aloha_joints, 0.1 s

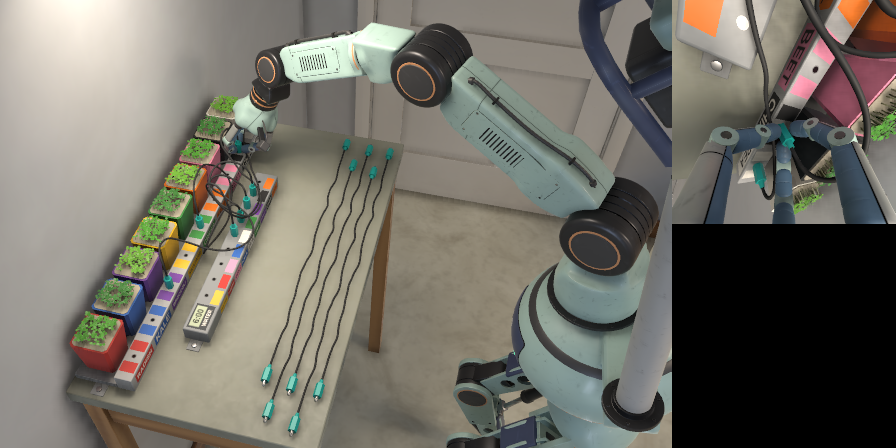R joints 22 49 62 19 38 -31, 684 -246 901, 43 -1 -90, 90 -5 43, 14, tips 0 -12 142, 14 8 145, -14 8 145. Torso joints 250. Base. Camera 214 810 1909, 16 -65 -74, -97 -23 0
[0.388, 0.851, 1.084, 0.337, 0.663, -0.543, 0.10, 0.000, -0.012, 0.142, 0.014, 0.008, 0.145, -0.014, 0.008, 0.145, 0.250, 0.000, 0.000, 0.000]

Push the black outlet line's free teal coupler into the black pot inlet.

[0.389, 0.850, 1.080, 0.337, 0.670, -0.541, 0.30, 0.000, -0.032, 0.147, 0.025, 0.014, 0.147, -0.025, 0.015, 0.147, 0.250, 0.000, 0.000, 0.000]
